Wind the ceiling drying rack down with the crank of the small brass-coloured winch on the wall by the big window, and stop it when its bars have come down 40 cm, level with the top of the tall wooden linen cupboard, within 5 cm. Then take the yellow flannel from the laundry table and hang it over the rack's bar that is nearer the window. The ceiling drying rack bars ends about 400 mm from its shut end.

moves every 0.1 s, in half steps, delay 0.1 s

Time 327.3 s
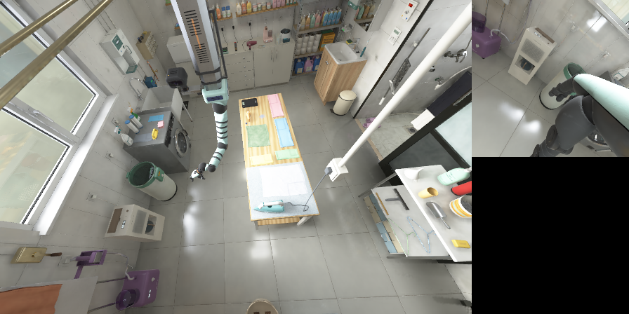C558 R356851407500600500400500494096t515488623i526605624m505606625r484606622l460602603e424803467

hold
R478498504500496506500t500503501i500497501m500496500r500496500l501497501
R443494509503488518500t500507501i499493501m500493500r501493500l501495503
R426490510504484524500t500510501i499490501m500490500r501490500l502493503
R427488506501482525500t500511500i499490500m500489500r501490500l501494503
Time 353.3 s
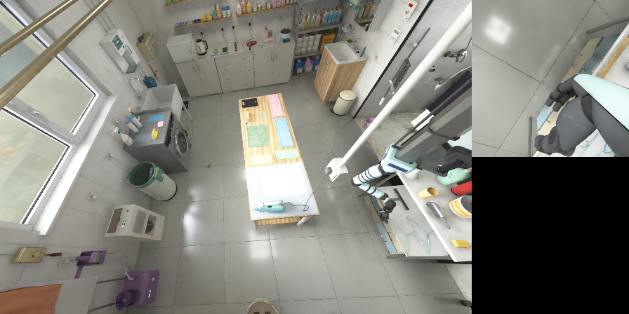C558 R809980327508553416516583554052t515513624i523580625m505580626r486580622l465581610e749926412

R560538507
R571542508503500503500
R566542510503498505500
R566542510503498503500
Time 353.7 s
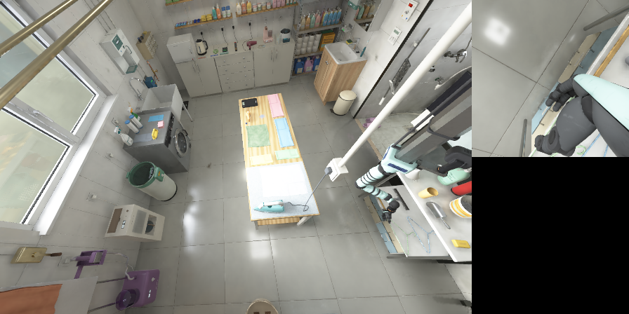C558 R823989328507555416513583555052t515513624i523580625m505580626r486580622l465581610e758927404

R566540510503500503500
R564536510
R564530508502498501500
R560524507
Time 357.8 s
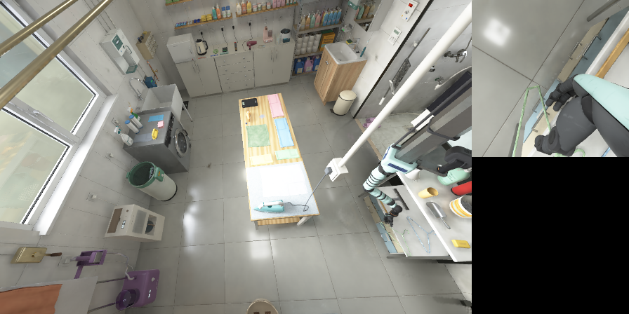C558 R833999323507556418511582557052t515513624i523580625m505581625r486580622l465581610e769926397

R486472519485492500500
R475482522479488500500
R470488527477486500500
R465490527475484501500
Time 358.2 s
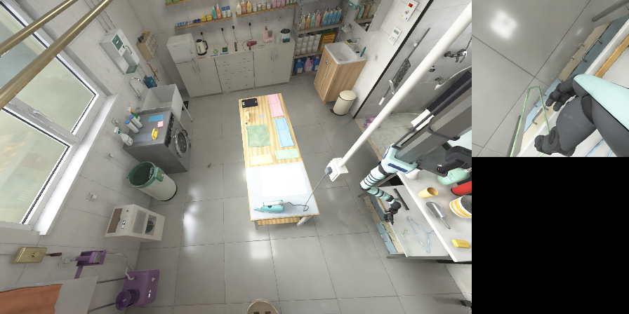C558 R829997328513546412507588547052t515513624i523580625m505581625r486580622l465581610e760927403

R464490525473484501500
R466490526473484499500
R465492527473484499500
R463492527473484501500
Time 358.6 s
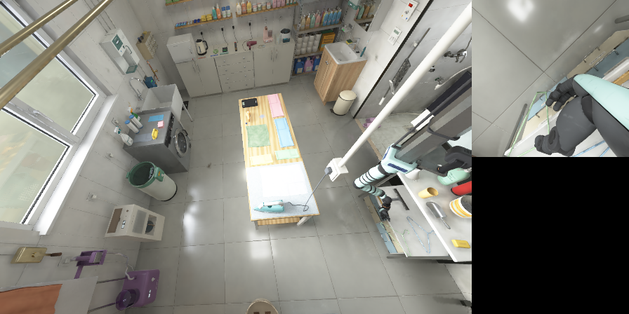C558 R822994334524528407503596529052t515513624i523580625m505581625r486580622l465581610e746925406

R464490525473484501500
R466490524473484499500
R464492525473484499500
R466492524475484499500
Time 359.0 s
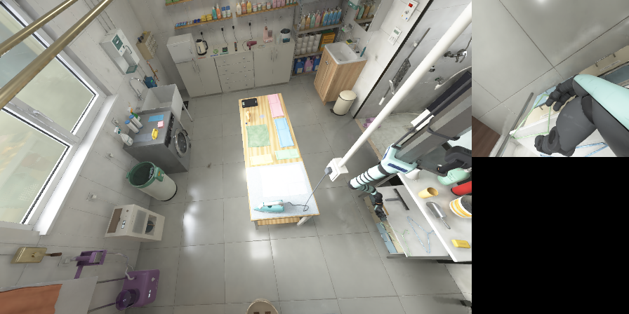C558 R815991339535509407500600509052t515513624i523580625m505581625r486580622l465581610e734923401

R480494511485490500500
hold
R504500501498500499500
hold
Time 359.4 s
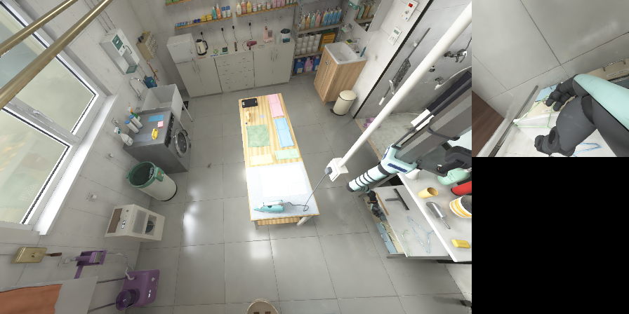C558 R811990342541500409500600500052t515513624i523580625m505581625r486580622l465581610e732922397

hold
hold
hold
R502520494t500496500i500504500m500503500r500504500l499503500
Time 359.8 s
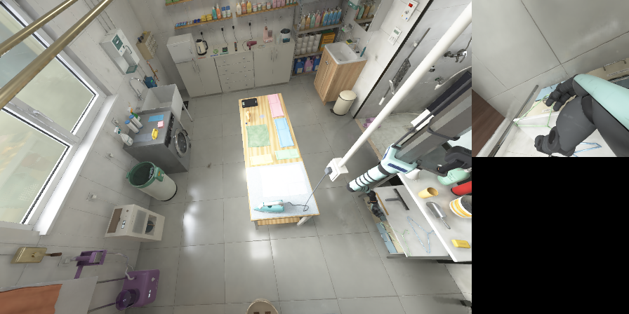C558 R811990342541500409500600500052t515513624i523580625m505581625r486580622l465581610e732922397

R503538490t500493500i501507500m500507500r499507500l499507500
R505544489t500490500i501510500m500510500r499510500l498508499
R506544487501500498500t500489500i501511500m500511500r499511500l499507499
R506544485t500489500i501511500m500511500r499511500l498508497
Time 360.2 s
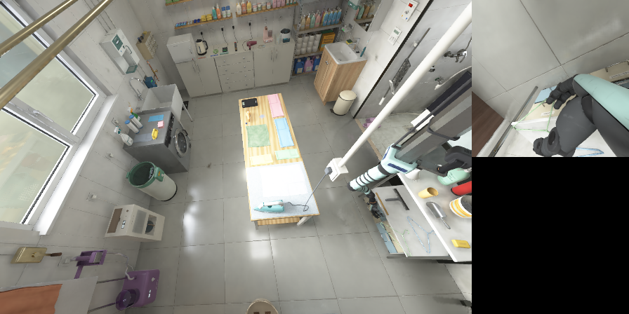C558 R812999339541499409501600499072t515504624i524590626m505591625r485591622l463588609e737924401

R506542485498498499500t500489500i501510500m500511500r499510500
R509536484t500489499m500511500r499511500l498509496
R509528484498500499500t500491498i500505499m500509500r499509500l498507496
R509518482t500495499i501505499
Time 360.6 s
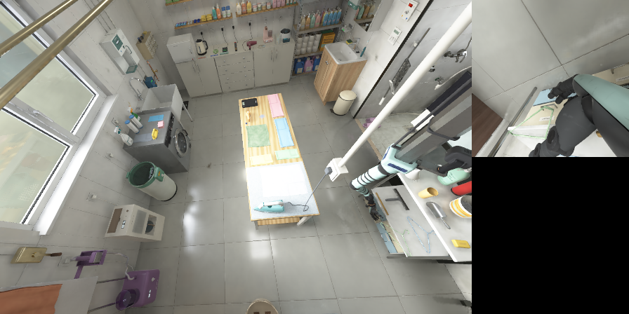C558 R814999336541497409501600498096t515491624i525600625m505603625r484603622l461598605e745925404

R507510481
R503504488
hold
hold
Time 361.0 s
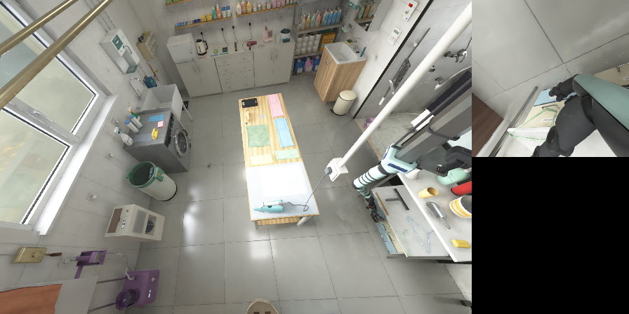C558 R815999333541497409501600497096t515488623i526605624m505606625r484607622l461599605e748926405

R500500500
hold
hold
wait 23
R506498485
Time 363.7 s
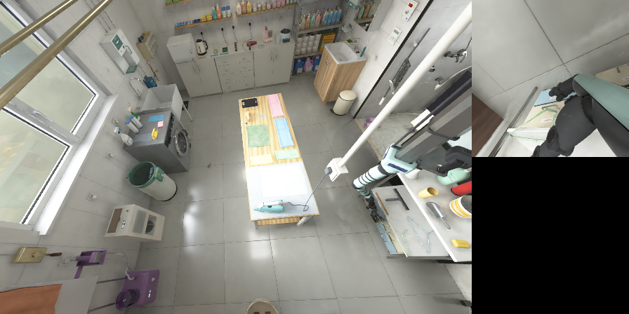C558 R815999333541497409501600497096t515488623i526605624m505606625r484607622l461599605e748926405

R515498471498500499500
R519498464
R519498464499500498500
R517500461497500497500
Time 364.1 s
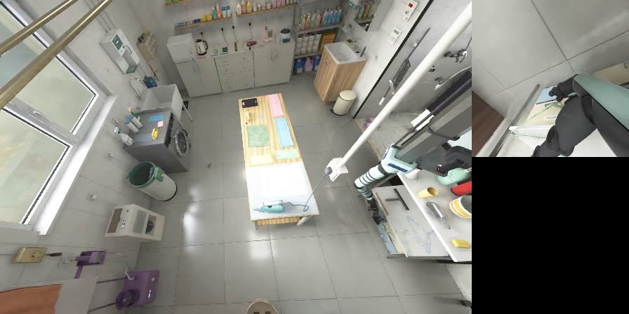C558 R819999326541495409502600496096t515488623i526605624m505606625r484607622l461599605e753926406

R518500459496500499500
R520498460496500499500
R516498465496500499500
R507496483491500495500
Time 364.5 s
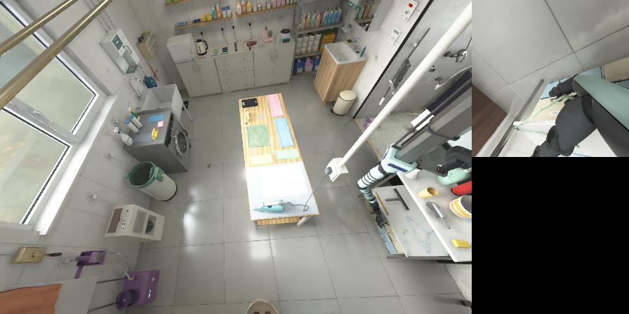C558 R823999317541492409504600493096t515488623i526605624m505606625r484607622l461599605e760927403

R498494499485500494500
R495494509483500493500
R498492508484500491500
R498490506484502491500
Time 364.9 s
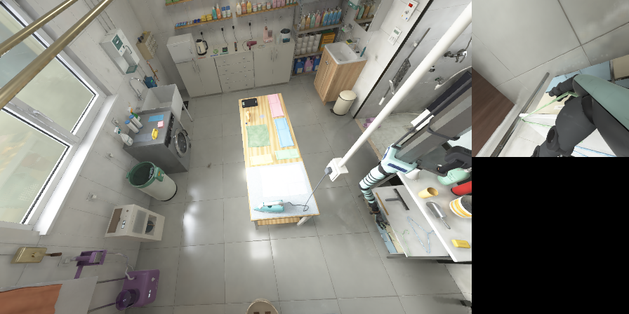C558 R822999318540479411509598481096t515488623i526605624m505606625r484607622l461599605e764927401

R498490506485500494500
R499492504
hold
hold
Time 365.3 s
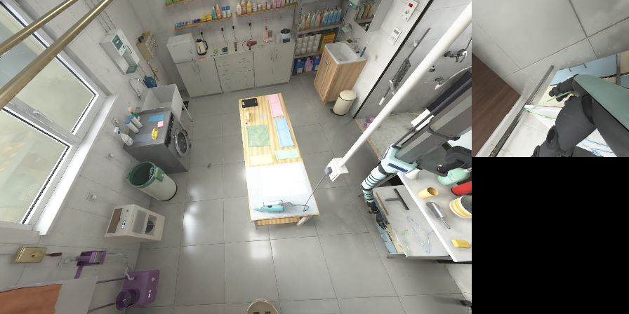C558 R822999319540472413512596474096t515488623i526605624m505607625r484607622l461599605e768927400

hold
hold
hold
hold
hold
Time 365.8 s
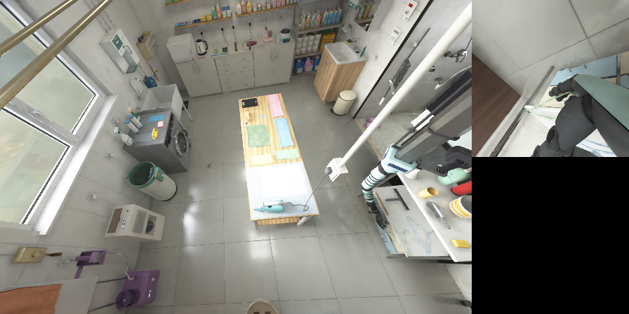C558 R822999319540472413512596475096t515488623i526605624m505607625r484607622l461599605e768927400

hold
Rt503501501i500502499
Rt527518503i501508497m500506500r500501499
Rt554548493i503524487m500520496r499511496l499504498
Rt556577473i503530480m500530490r498519492l497512492
Rt526589455i503527478m500536480r497528484l496519485
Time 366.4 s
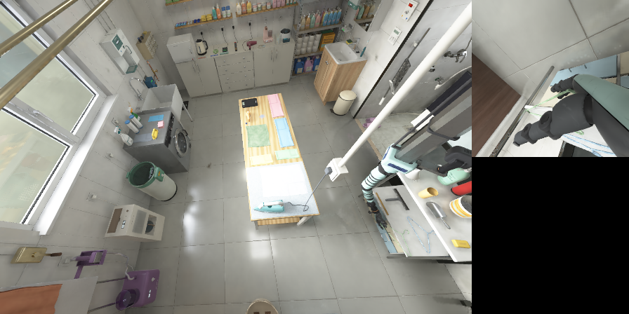C558 R822999318540472413512596475081t568530617i528627613m505626621r483617618l460603603e768927400

Rt490573458i502517484m500526482r497525482l496519483
Ri501508491r498517486l497512489
Rt484515492i500503497m500505495
Ri499487509m500495504r500500499l500501498
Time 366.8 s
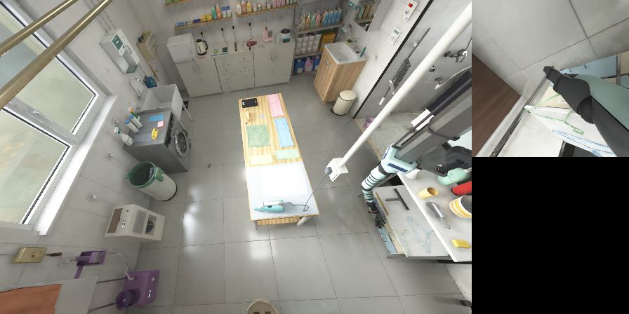C558 R822999319540472413512596475030t560601575i530640601m505652604r480643600l456619589e768927400

Rt501498502i496464513m500472515r502484511l501494504
Rt505496503i495448506m500450513r504459515l505477511
Rt505495503i496457497m500446502r505449505l508461507
Rt503496503m500465495r504456495l509458497
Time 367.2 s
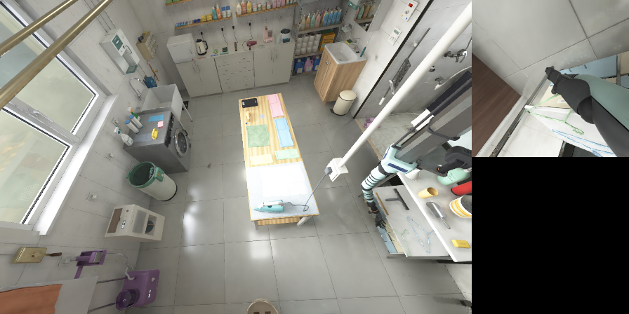C558 R822999319540472413512596475000t563598578i525589610m505603618r484603614l461596599e768927400

Rm500484496r502476492
Ri500496497m500492497r501490496
hold
Rl500499499
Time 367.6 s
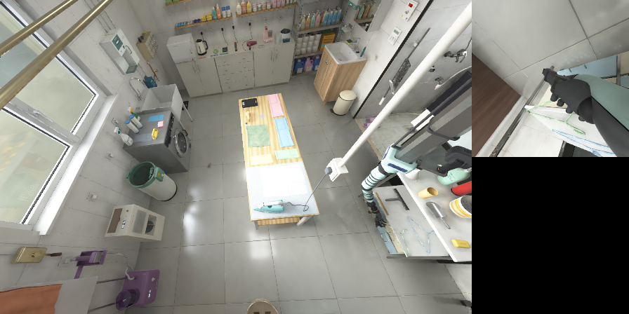C558 R822999319540472413512596475000t564596580i524580606m505585612r486579606l467569592e768927400

Ri500500499
R502502499502500501500i500494495m500494495r500493495l501495496
R504504493509502505500m500493495
R505504489517500507500t498501500i500494496m500493496r500494496l501496497
R505502491519500507500t497502499i500495497m500494497r500495497l501497498
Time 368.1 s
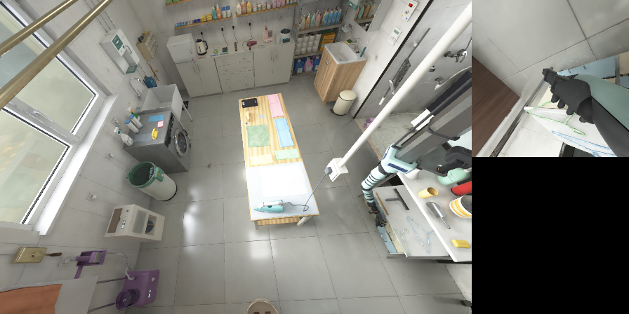C558 R822999317540477411510597479000t564596580i524575601m505578607r486573602l468564588e764927401

R503504490516500509500t496502499i500495497m500495497r500495497l501497498
R509504492516498509500m500495497
R507502491515498506500t497501500i500496497m500495497r500496497l501497498
R502502494511500505500t496501499i500496497m500495497r500496497l501497498
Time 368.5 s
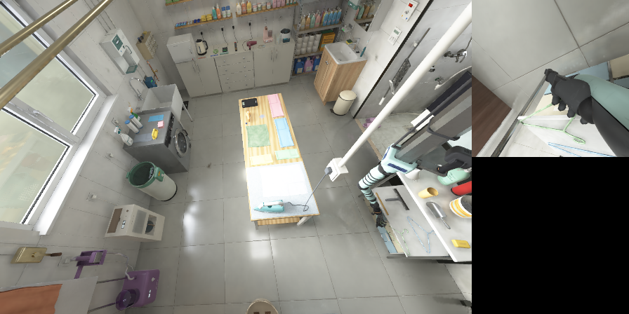C558 R824999315541491409504600492000t560598579i523570597m505572603r487568598l469561586e760927403

R501502498507500504500i500496497m500495496r500496497
R502502499506500502500t497501499i500496497m500496497r500496497l500497498
R501502498506500502500t498501500
R499504498505500504500t498501500m500498499l500499499
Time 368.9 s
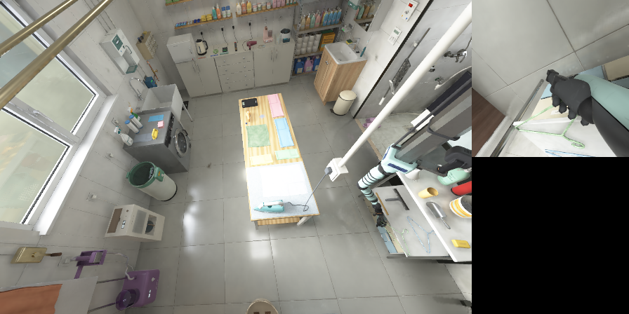C558 R824999315541497409501600498000t556599578i523565593m505566599r487562594l469557583e760927403

R501504498505500504500i500499499
R502502499506500502500
R502500499506500502500
Rt501500500
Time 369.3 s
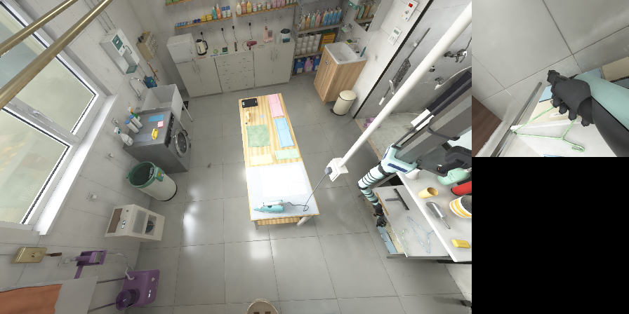C558 R824999314541502409499600502000t555600578i523563592m505565598r487562594l469557583e760927403

Rt502499500
Rt503499501
Rt504498501
Rt504498501i500498498m500498498r500498498l500499499
R498502499502500501500l500498498
R498502499503500503500t501500500i500498498m500497497r500497498
